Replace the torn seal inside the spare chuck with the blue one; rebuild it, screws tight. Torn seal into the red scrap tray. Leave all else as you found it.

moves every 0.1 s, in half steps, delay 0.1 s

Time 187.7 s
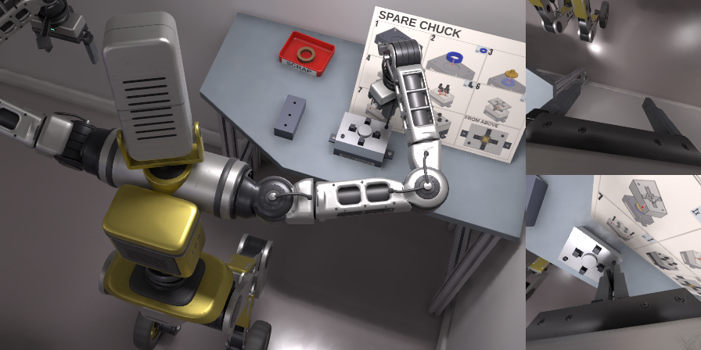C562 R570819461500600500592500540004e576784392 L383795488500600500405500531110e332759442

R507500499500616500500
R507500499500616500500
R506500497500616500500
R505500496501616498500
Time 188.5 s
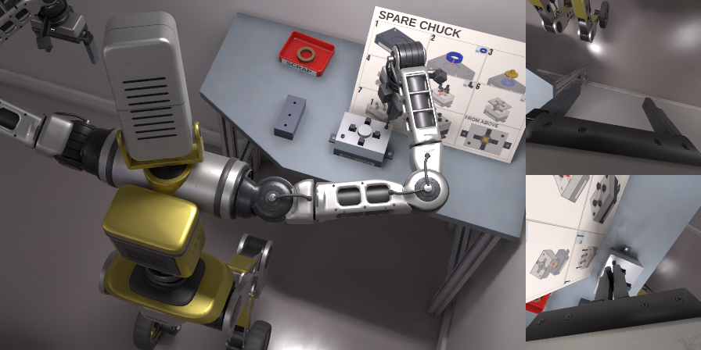C562 R572819459500600500509500400004e576784390 L384795488500600500405500531110e332759442

R498500495502616501500
R498500495502612501500
R497500496500590500500
R496500498500562500500
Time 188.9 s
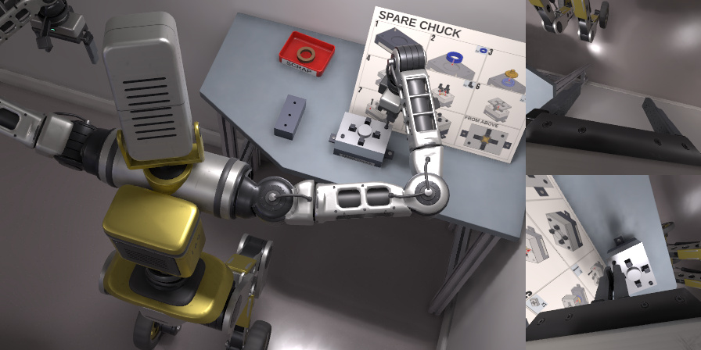C562 R572819458500600501431500428004e577785388 L383795488500600500405500531110e332759442

R498498499500524500500
R500494500500492500500
R502492501500484500500
R500490500
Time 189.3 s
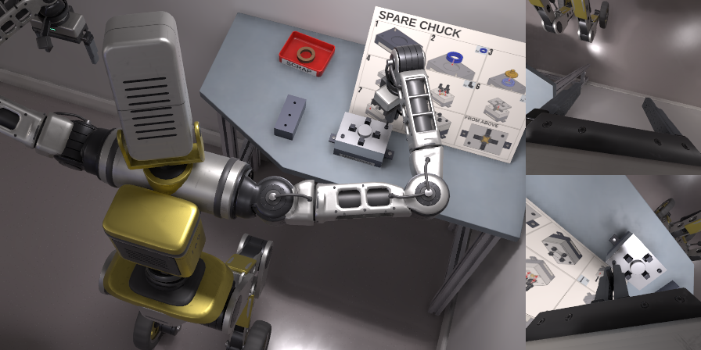C562 R572819458500600500422500437004e577785389 L384795488500600500405500531110e332759442

hold
hold
hold
R502500501500478500500e499492502
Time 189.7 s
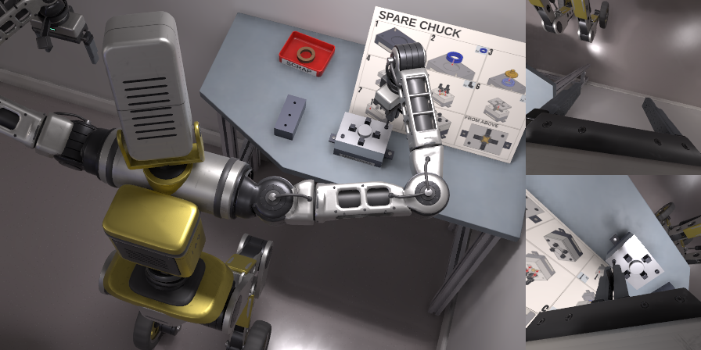C562 R572818458500600500423500436004e576785389 L383795488500600500405500531110e332759442

R503500504500454500500
R503498506500424500500
R503500506500398500500
R502500505500388500500
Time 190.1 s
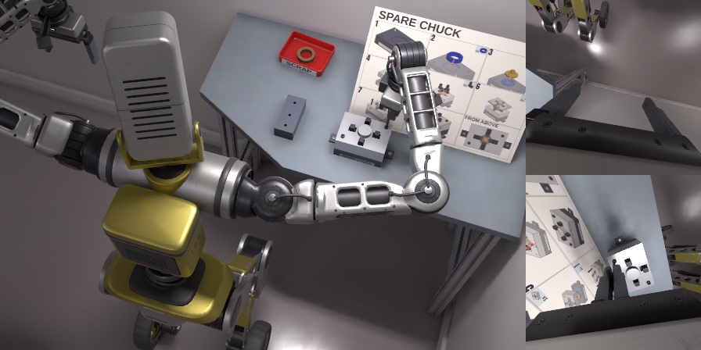C562 R572818459500600500459500409004e576784389 L383795488500600500405500531110e332759442

R502500505500384500500
R499500506500384500500
R496500507500384500500e499494506
R496500507500384500500e499492506
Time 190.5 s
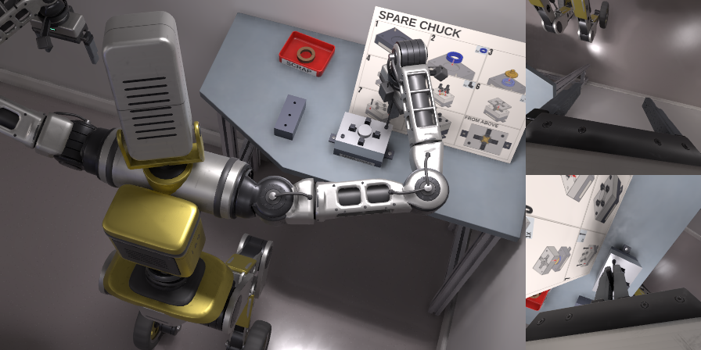C562 R572818460500600500554500416004e576784391 L384795488500600500405500531110e332759442

R495500504500384500500
R494500503500384500500
R494500503500384500500
R493500501500386500500
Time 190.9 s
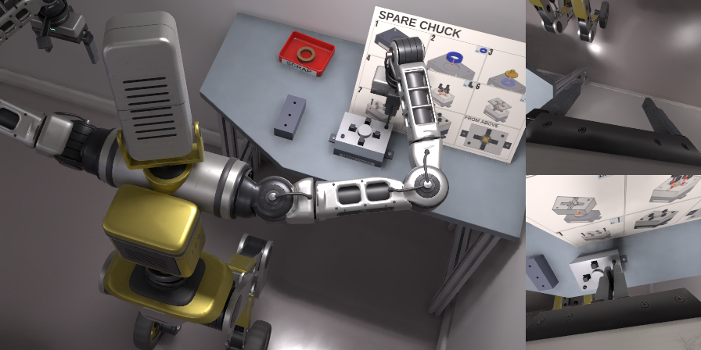C562 R571818461500600500598500478004e576784392 L384795488500600500405500531110e332759442

R492500498500386500500
R493500496500384500500e500500496
R496500495500384500500e500498496
R496500495499384502500
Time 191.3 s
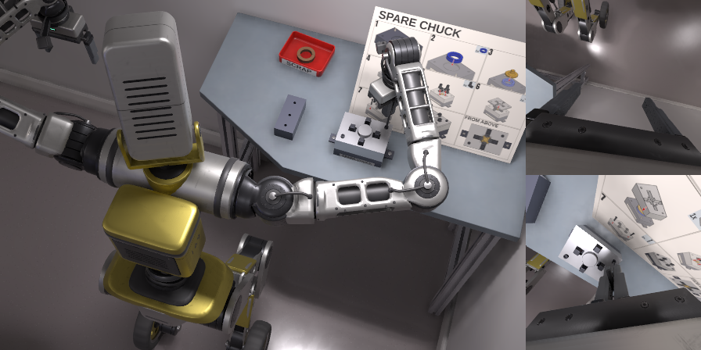C562 R569818461501600500579500562004e576784392 L383795488500600500405500531110e332759442

R497500494499384502500
R497500492500384500500
R499500493500384500500
R501500494500384500500e499496493
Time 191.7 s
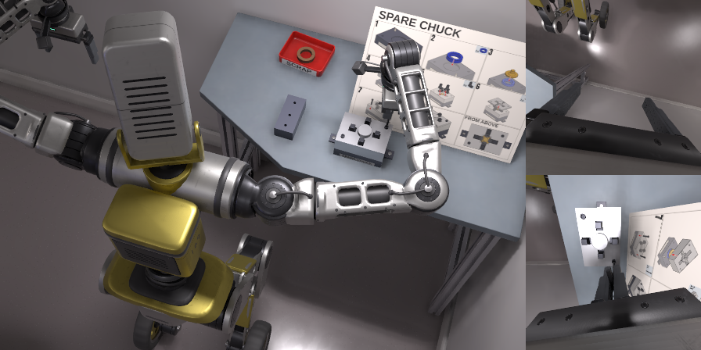C562 R569818459500600500501500600004e577785391 L383795488500600500405500531110e332759442

R504500493500384500500
R504498493500384500500
R505500496500390500500
R504502497500414500500
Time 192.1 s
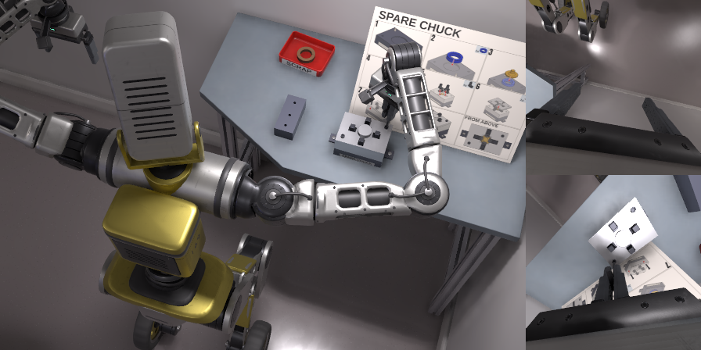C562 R569818458500600501423500564004e577785389 L384795488500600500405500531110e332759442

R504502497498442499500
R503504499500470500500
R500506500500492500500
R500506500500504500500
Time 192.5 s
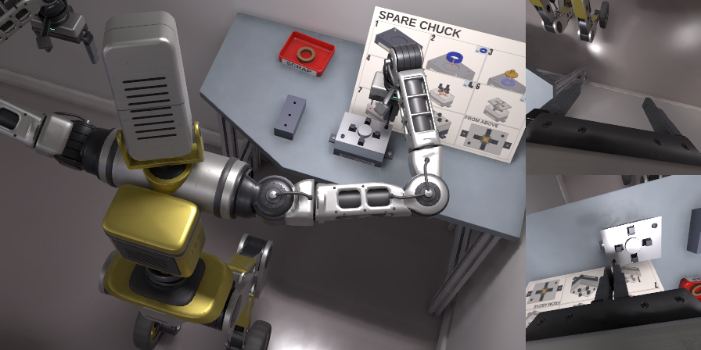C562 R570819457500600500405500532004e577786389 L384795488500600500405500531110e332759442

R499504502500508500500
R500504500
hold
hold
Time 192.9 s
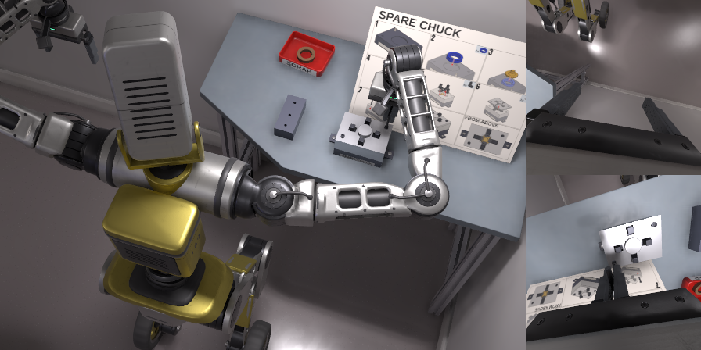C562 R570819457500600500406500535004e577786389 L383795488500600500405500531110e332759442

hold
R499500502500526500500
R496500503500554500500
R495500504501582498500
R495500504501604498500e499492502
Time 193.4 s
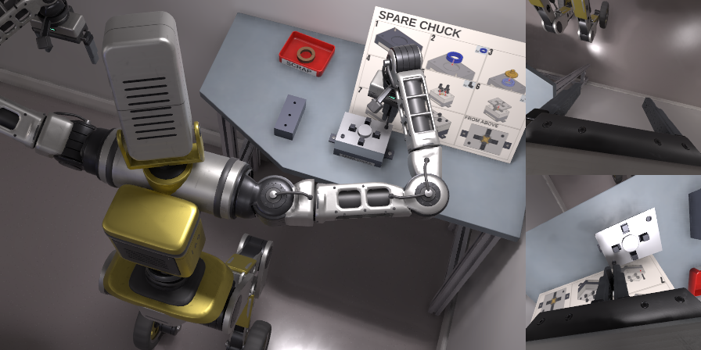C562 R570819458500600500415500553004e577786389 L383795488500600500405500531110e332759442

R496500507500614500500
R498500508500616500500
R501500507501616498500
R501500507503616499500
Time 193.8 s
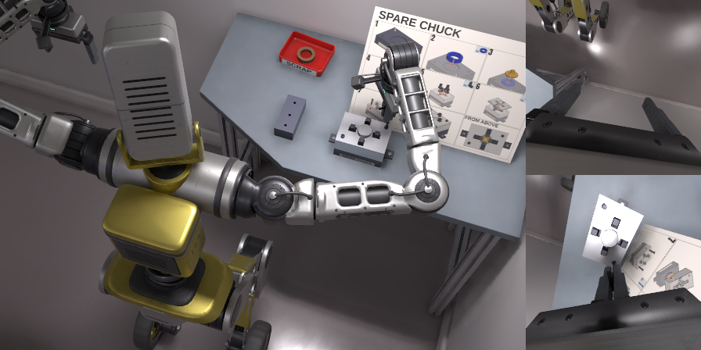C562 R569819459500600499494501600004e577785391 L383795488500600500405500531110e332759442

R503500506503616499500
R503500506500614500500e499494506
R506500505500616500500
R506500505501616498500
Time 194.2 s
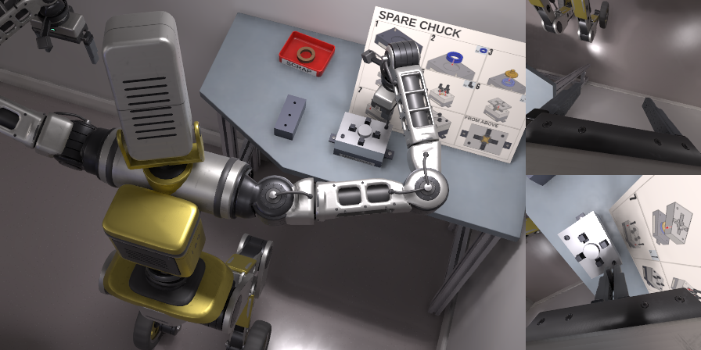C562 R569819460500600499566500575004e577785392 L383795488500600500405500531110e332759442

R507500504501616498500
R508500502501616498500
R507500499501616498500e499492497
R507500499501616498500
